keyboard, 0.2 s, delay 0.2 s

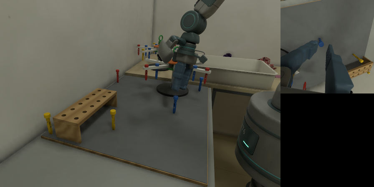R 154 271 669, -18 97 -17, -73 -25 -63, 28. Base. Camera 409, 1 41 91, 100 -3 0

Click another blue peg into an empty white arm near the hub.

-
